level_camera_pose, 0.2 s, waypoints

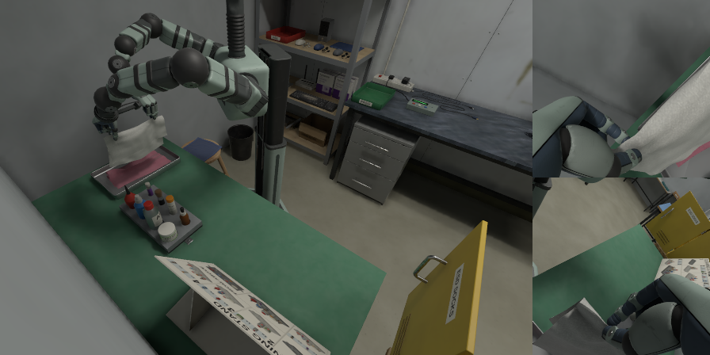R -421 544 904, 0 100 0, 84 0 -55, 0, tips 12 32 103, 14 44 104, 5 38 52, -9 36 47. L -515 545 765, 0 100 0, 84 0 -55, 0, tips 13 -31 103, 14 -43 104, 5 -38 53, -8 -36 47. Base. Camera 801, 3 68 73, 100 -4 0
R395636476500600500584500445000t500500500i500500500m500500500r500500500 L371636441500600500584500445000t500500500i500500500m500500500r500500500 B500500500

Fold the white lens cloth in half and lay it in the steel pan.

R395640475500600500579500438000t502509497i501494498m500499501r500500501 L368640442499600500579501438000t501492497i501506497r500501501
